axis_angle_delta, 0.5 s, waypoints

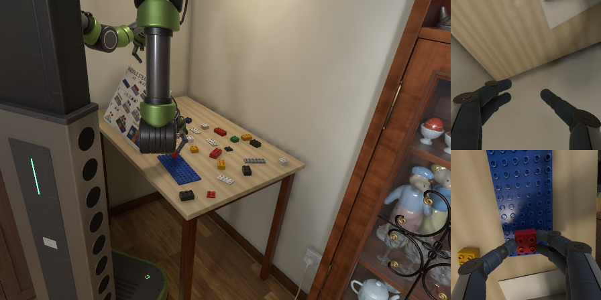R 343 -158 48, -2 1 -100, -74 67 3, 25, tips 0 -21 144, 12 22 146, -12 22 146. L 782 206 280, 37 1 -93, -35 93 -13, 44, tips 0 31 145, 12 -30 147, -12 -30 147. Base. Camera -706 -623 698, 85 20 -48, 28 -95 11

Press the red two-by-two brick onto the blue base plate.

right position: -0.3 0.5 -0.4; rotation: 0.29 0.24 0.93 1.1; gripper: 1.1; thumb: 0.0 2.2 -0.9; index: 0.0 -2.1 -0.8; middle: 0.0 -2.1 -0.8
left position: 0.0 0.0 0.0; gripper: 4.4; thumb: 0.0 0.0 0.0; index: 0.0 0.0 0.0; middle: 0.0 0.0 0.0
base: 0.0 0.0 0.0
